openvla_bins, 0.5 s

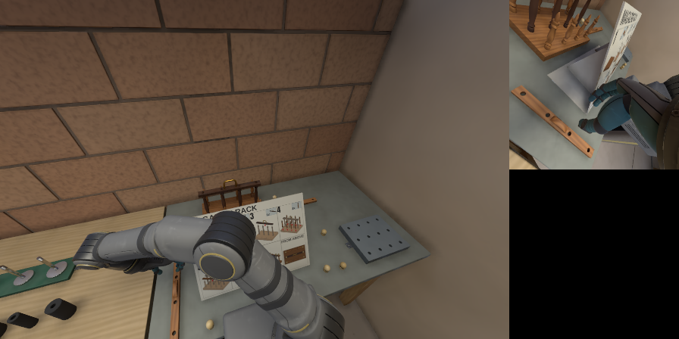R -266 309 525, -10 81 58, 94 -12 32, 36, tips 13 15 104, 20 64 105, 6 64 105. Base. Camera 719, 0 -79 -61

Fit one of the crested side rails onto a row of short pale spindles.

123 173 158 127 129 131 115 128 128 128 128 128 128 128 128 128 128 128 128
